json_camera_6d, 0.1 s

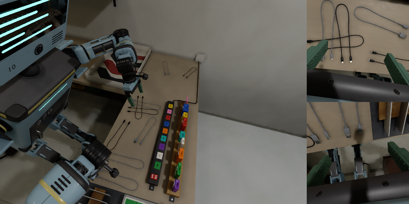R -258 287 619, -36 56 75, -23 72 -65, 110. L -94 -27 825, 20 72 66, -33 68 -65, 110. Base. Camera 767, 9 -67 -73
{"right": {"position": [-0.258, 0.287, 0.619], "rotation": [0.905, 0.404, 0.132, -0.227, 0.722, -0.654], "gripper": 0.110}, "left": {"position": [-0.094, -0.027, 0.825], "rotation": [0.921, 0.086, -0.380, -0.332, 0.683, -0.650], "gripper": 0.110}, "base": [0.000, 0.000, 0.000]}

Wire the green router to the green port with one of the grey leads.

{"right": {"position": [-0.270, 0.288, 0.616], "rotation": [0.887, 0.431, 0.167, -0.217, 0.708, -0.672], "gripper": 0.110}, "left": {"position": [-0.094, -0.026, 0.825], "rotation": [0.921, 0.086, -0.380, -0.332, 0.684, -0.650], "gripper": 0.110}, "base": [0.000, 0.000, 0.000]}
